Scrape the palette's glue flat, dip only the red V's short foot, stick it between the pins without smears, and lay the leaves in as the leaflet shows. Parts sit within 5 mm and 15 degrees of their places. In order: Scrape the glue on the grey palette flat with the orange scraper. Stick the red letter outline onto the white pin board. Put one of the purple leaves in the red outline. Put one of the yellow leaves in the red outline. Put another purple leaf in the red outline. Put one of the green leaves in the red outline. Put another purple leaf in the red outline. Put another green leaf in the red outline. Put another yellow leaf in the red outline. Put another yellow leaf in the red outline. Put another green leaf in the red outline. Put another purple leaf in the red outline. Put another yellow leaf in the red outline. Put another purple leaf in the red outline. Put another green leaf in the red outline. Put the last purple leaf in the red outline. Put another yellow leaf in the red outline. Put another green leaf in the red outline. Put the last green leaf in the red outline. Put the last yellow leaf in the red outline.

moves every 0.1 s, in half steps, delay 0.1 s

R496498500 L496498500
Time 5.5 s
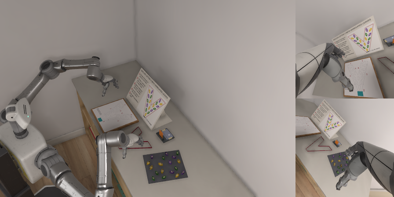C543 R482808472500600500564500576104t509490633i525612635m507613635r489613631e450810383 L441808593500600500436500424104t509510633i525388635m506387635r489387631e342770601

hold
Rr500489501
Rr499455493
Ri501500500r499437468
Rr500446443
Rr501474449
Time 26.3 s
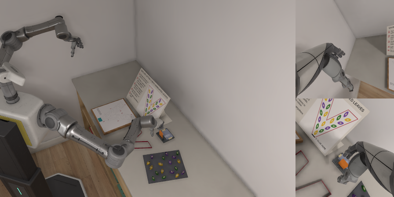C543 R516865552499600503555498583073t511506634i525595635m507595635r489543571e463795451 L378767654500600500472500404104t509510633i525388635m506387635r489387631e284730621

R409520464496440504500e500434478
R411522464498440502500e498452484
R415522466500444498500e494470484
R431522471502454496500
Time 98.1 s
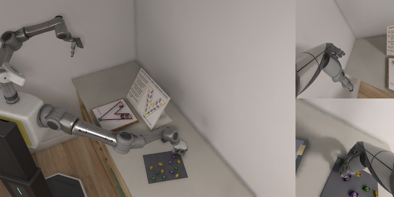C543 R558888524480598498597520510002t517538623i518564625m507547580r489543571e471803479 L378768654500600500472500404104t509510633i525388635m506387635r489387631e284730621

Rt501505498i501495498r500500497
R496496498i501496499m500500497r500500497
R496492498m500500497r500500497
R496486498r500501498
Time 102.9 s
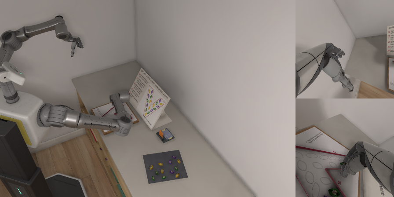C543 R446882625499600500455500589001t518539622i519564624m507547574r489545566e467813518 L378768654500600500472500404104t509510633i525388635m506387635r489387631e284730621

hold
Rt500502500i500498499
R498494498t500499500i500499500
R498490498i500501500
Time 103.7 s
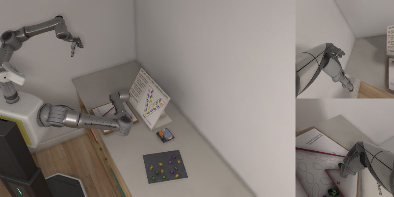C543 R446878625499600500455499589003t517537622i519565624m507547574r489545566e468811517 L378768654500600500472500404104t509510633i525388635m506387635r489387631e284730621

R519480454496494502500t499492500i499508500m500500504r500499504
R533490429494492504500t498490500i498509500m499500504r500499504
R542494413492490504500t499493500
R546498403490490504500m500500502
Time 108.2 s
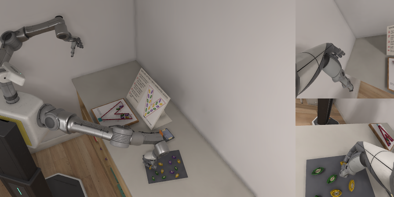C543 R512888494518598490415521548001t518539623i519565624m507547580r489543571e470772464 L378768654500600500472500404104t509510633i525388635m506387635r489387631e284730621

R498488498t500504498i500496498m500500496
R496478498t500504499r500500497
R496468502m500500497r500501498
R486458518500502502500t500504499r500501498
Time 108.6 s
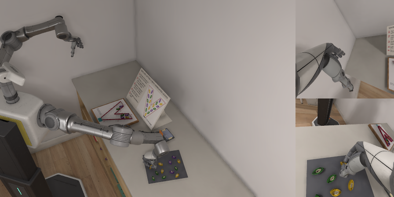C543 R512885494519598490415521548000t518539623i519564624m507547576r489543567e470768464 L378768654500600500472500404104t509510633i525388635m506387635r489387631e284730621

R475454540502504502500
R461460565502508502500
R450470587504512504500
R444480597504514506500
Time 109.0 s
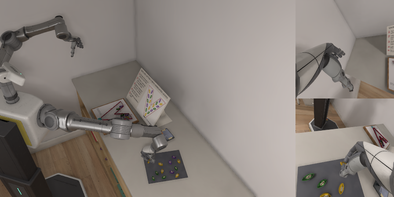C543 R506877505517598490417520552000t518539623i519564624m507547574r489544566e471758469 L378768654500600500472500404104t509510633i525388635m506387635r489387631e284730621

R444486599504512506500
R442490599506512504500
R442492599506512504500
R442494599506514504500
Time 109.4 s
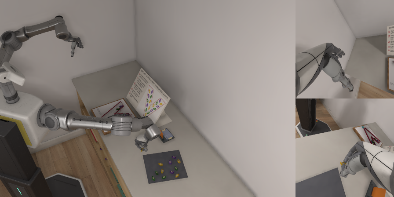C543 R494875525513599490422516560000t518539623i519564624m507547574r489544566e471759471 L378768654500600500472500404104t509510633i525388635m506387635r489387631e284730621

R442496601506514504500
R442496601506514504500e510544514
R442498599506512504500
R442498601506512504500
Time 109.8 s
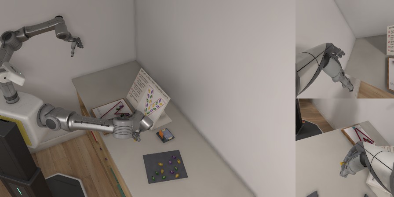C543 R482874546509599492428512568000t518539623i519564623m507547574r489544566e473768473 L378768654500600500472500404104t509510633i525388635m506387635r489387631e284730621

R442498601506514504500
R442498601506514502500
R442500599506514502500
R442500599506514504500
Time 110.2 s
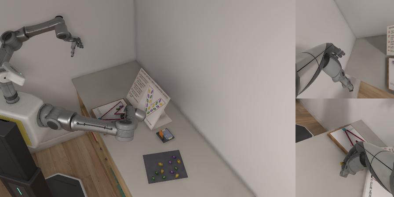C543 R470875568505600494434508575000t518539623i519564623m507547574r489544566e475780480 L378768654500600500472500404104t509510633i525388635m506387635r489387631e284730621

R442500599506514504500
R442502599506512502500
R444502599508512502500
R444502597508514502500
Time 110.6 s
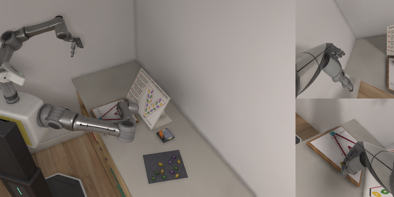C543 R458875589502600496441504581000t518539623i519564623m507547574r489544566e475794491 L378768654500600500472500404104t509510633i525388635m506387635r489387631e284730621

R446504591506514502500
R459508571504510502500
R471510547504506500500
R484508524
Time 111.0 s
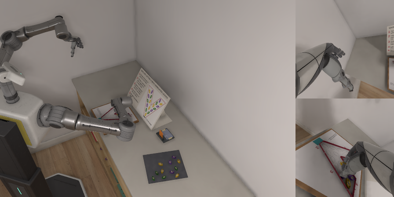C543 R448876606499600499448500585000t518539623i519564623m507547574r489544566e472805502 L378768654500600500472500404104t509510633i525388635m506387635r489387631e284730621

R494502506502502500500t500504498i501497499
R498498498
hold
R498500498t499504498i500497499
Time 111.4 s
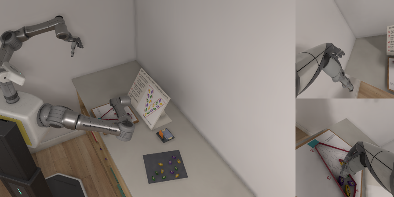C543 R447877608499600500449500586000t518539623i519564624m507547574r489544566e472806503 L378767654500600500472500404104t509510633i525388635m506387635r489387631e284730621

R498504498502496498500t500504498
R498510496502494498500t499504498
R496516496t499504499
R496520496500498500500t499504499
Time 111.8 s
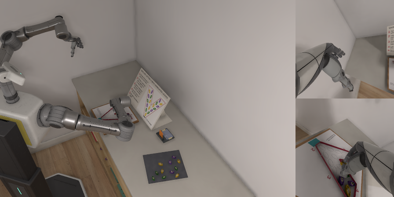C543 R447879608500600501447499585000t518539622i519564624m507547574r489544566e471807503 L378768654500600500472500404104t509510633i525388635m506387635r489387631e284730621

R498516498t499504499
R500510498t499504498
Rt499504498
Rt499504498
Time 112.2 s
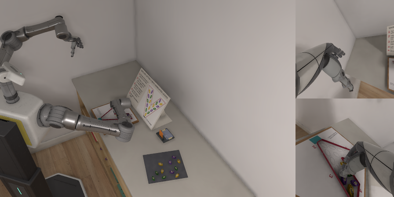C543 R447882608499600501446499584000t518539622i519564624m507547574r489544566e471808503 L378768654500600500472500404104t509510633i525388635m506387635r489387631e284730621

Rt499504499
Rt499504499
Rt499503499i500498499
Rt500501500i500499500
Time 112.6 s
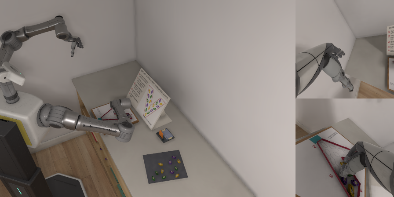C543 R447882608500600501446499584000t518539623i519564624m507547574r489544566e471808503 L378768654500600500472500404104t509510633i525388635m506387635r489387631e284730621

R496494500t500499500i500501500
R496490500
R498486498t500499500i500502500
R498478498t500498500
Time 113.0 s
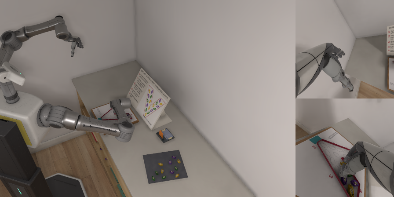C543 R447881608500600501446499584001t518539623i519565624m507547574r489544566e471808503 L378768654500600500472500404104t509510633i525388635m506387635r489387631e284730621

R500470496t499494500i499505500m500500502r500499502
R510472480498504500500t499491500i499507500r500499504
R525482460496508502500t499489500i499509500m500500505r500499504
R543492437492514504500i499506500r500500503
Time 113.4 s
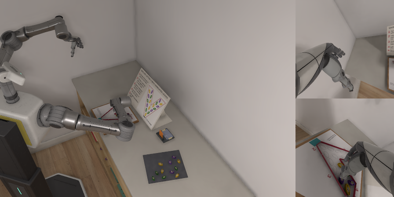C543 R449877605500600500448500585011t517532623i518571624m507547576r489543569e473803499 L378768654500600500472500404104t509510633i525388635m506387635r489387631e284730621

R555496421492516506500m500500503e511448448
R560500413492518506500r500500501
R562500413492520504500m500500501
R562502413492522502500
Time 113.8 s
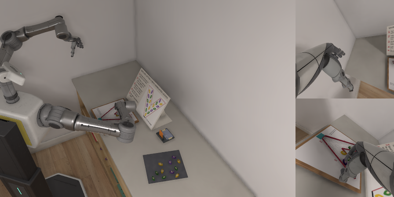C543 R461876589496600495458503591019t516526623i517576624m507547579r489543571e475791487 L378767654500600500472500404104t509510633i525388635m506387635r489387631e284730621

R562504411492522502500
R562504411494520502500
R562502411494520502500
R562502413494520502500
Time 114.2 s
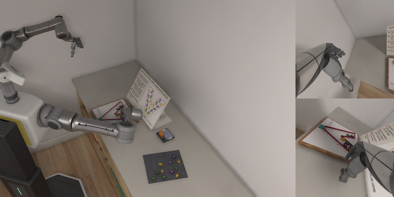C543 R474877571493599491473506596019t516526623i517576624m507547580r489543571e474778477 L378768654500600500472500404104t509510633i525388635m506387635r489387631e284730621

R562502413494522500500
R562502411494522500500
R562502411494522500500
R562502411494522500500i500499500
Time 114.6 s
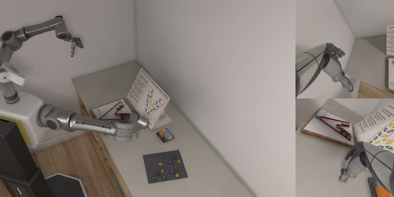C543 R488878553491599489488510599019t516526623i517576624m507547580r489543571e473768471 L378768654500600500472500404104t509510633i525388635m506387635r489387631e284730621

R562500411494522498500
R562500411492522498500
R562500411492522498500e496482496
R562500411494524496500e496486494
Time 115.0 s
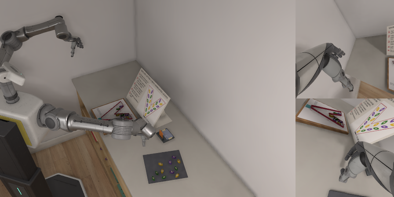C543 R502879535489599487505514599019t516526623i517575624m507547580r489543571e471762469 L378768654500600500472500404104t509510633i525388635m506387635r489387631e284730621

R562498413494524496500
R560498409492524496500
R560498409492524494500
R560500413492524494500
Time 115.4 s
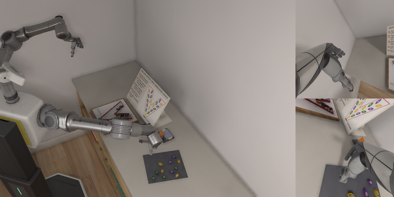C543 R516880517490598484522518596019t516526623i517575624m507547580r489543571e470761466 L378768654500600500472500404104t509510633i525388635m506387635r489387631e284730621

R555502421492522494500
R541504439494518494500
R527504456496512494500
R512502476
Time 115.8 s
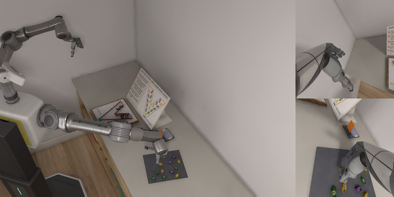C543 R527881502491598482537520591019t516526623i517575624m507547580r489543571e469763463 L378768654500600500472500404104t509510633i525388635m506387635r489387631e284730621

R502498490498502498500
hold
hold
hold
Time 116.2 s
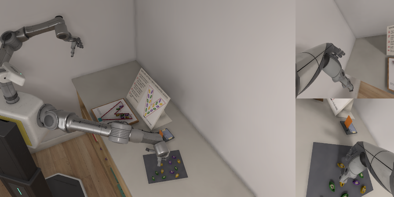C543 R528881501491598481539521590019t516526623i517575624m507547580r489543571e469763463 L378768654500600500472500404104t509510633i525388635m506387635r489387631e284730621

hold
R498514498500498500500t501504500i501496500
R498530500t501506500i501495500
R496532500500498498500i501495500
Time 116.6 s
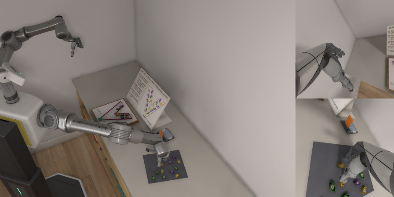C543 R528885501491598481538521590014t516529623i518572624m507547580r489543571e470767462 L378768654500600500472500404104t509510633i525388635m506387635r489387631e284730621

R498522500500498498500t501506500i500495500
R496510500t501506500i500495500
Rt501506500i500495500
Rt501506500i501495500
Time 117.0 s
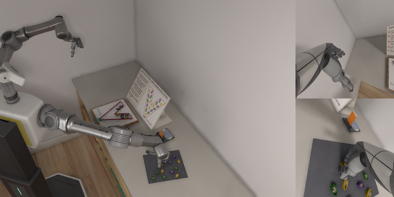C543 R528888501492598480537521591004t517536623i518567624m507547580r489543571e470771462 L378768654500600500472500404104t509510633i525388635m506387635r489387631e284730621

Rt501506500i501495500
Rt500503500i500499500
Rt500503498i500497498m500500499r500500499
R498496498t500503498m500500497r500501497
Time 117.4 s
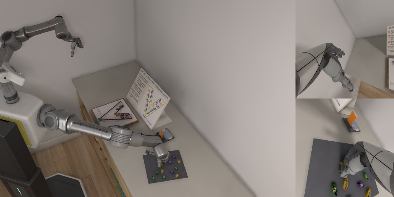C543 R528888501492598480537521591001t518539623i519565624m507547580r489543571e470770462 L378768654500600500472500404104t509510633i525388635m506387635r489387631e284730621

Rt501504498i501495498m500500496r500500497
R498492498r500500497
R498488498m500500497r500501497
R498476498
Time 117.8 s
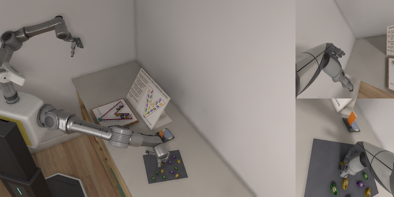C543 R528887501492598481537521590000t518539622i519564624m507547576r489544567e470770462 L378768654500600500472500404104t509510633i525388635m506387635r489387631e284730621

R496468502
R488464516502494500500e502468516
R477464534502488500500e504468520
R465470559502480500500
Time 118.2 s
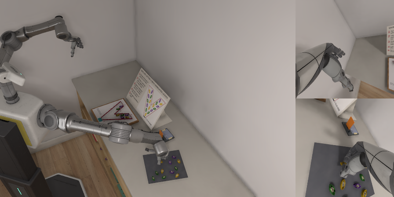C543 R526881505494598481533520592000t518539622i519564624m507547574r489545566e470762465 L378768654500600500472500404104t509510633i525388635m506387635r489387631e284730621

R453480579502474500500
R446488591502472500500
R444490595504474500500
R440492595504474500500
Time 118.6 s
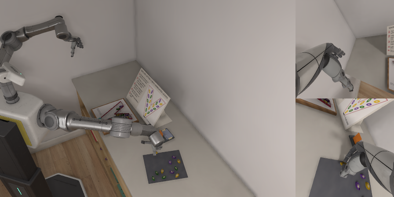C543 R516878523497598481515519597000t518539622i519564624m507547574r489545566e471759469 L378768654500600500472500404104t509510633i525388635m506387635r489387631e284730621

R438494593504474500500
R438496593506476500500
R438496591506478500500
R436496589506478500500
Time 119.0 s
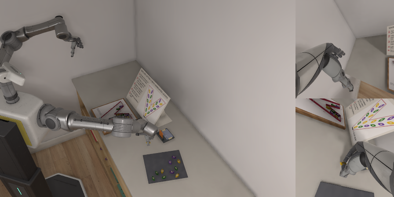C543 R504878542500599484498516599000t518539622i519564624m507547574r489545566e472763471 L378768654500600500472500404104t509510633i525388635m506387635r489387631e284730621

R434496591506478500500
R434496589506480500500
R434494589506482500500
R432494589506482500500
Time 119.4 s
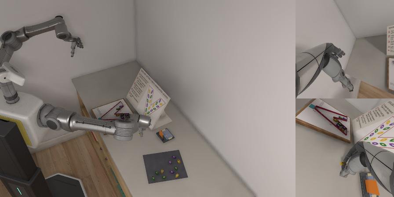C543 R490877561502599487483513598000t518539622i519564624m507547574r489545566e474773475 L378768654500600500472500404104t509510633i525388635m506387635r489387631e284730621

R432494589506482502500
R432494587506484502500
R430494585506484502500e505556548
R428492585506484500500e503556554
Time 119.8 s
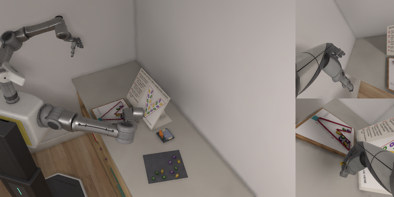C543 R476877580502600490471510595000t518539622i519564624m507547574r489545566e475786482 L378768654500600500472500404104t509510633i525388635m506387635r489387631e284730621

R428490585508486500500
R428492583508488502500
R426492583506488504500
R426492583506490502500
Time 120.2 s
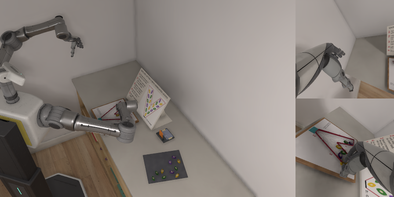C543 R461875598501600495462505592000t518539622i519564624m507547574r489545566e474797494 L378768654500600500472500404104t509510633i525388635m506387635r489387631e284730621

R427494581506490502500
R427496577506492502500
R431498571506494502500
R443506553506496502500
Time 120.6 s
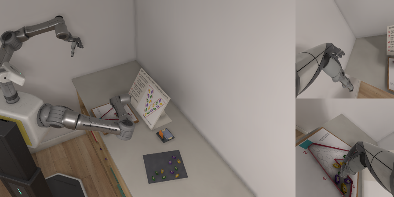C543 R446875614500600498456502590000t518539622i519564624m507547574r489545566e471808507 L378768654500600500472500404104t509510633i525388635m506387635r489387631e284730621

R461512533
R480510514
hold
R498498498502500500500
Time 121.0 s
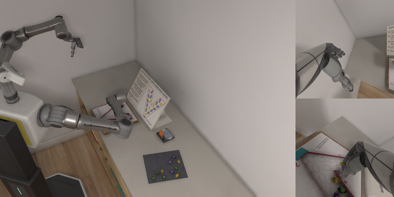C543 R441877619499600500456500590000t518539622i519564624m507547574r489545566e469812512 L378768654500600500472500404104t509510633i525388635m506387635r489387631e284730621

hold
hold
R498502498500498500500
R498510496502494500500
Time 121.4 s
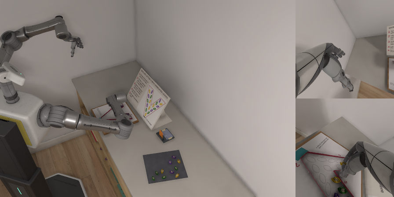C543 R441878619499600500455500589000t518539622i519564624m507547574r489545566e469812511 L378768654500600500472500404104t509510633i525388635m506387635r489387631e284730621

R496516496
R496518496
R498514498
R498508500
